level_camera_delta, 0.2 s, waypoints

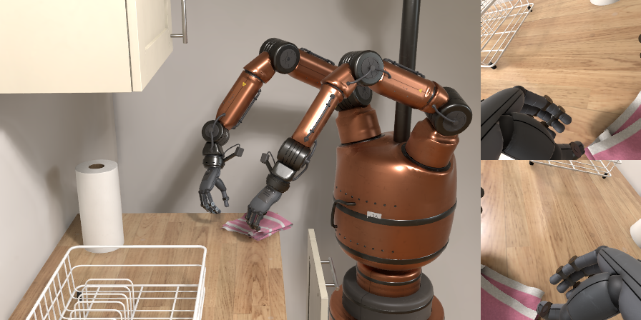R -64 716 1648, 43 90 -9, -68 25 -68, 22, tips 13 22 104, 18 57 106, 3 57 105, -11 57 102. L 35 712 1546, -8 90 42, 69 -25 68, 22, tips 13 -22 104, 18 -57 105, 3 -57 105, -11 -57 102. Camera 1694, 0 33 94, 100 1 0

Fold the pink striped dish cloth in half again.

R497488502492500510499t500500500i500500500m500500500 L500489497490501508501t500501500i500499500m500500500r500500500
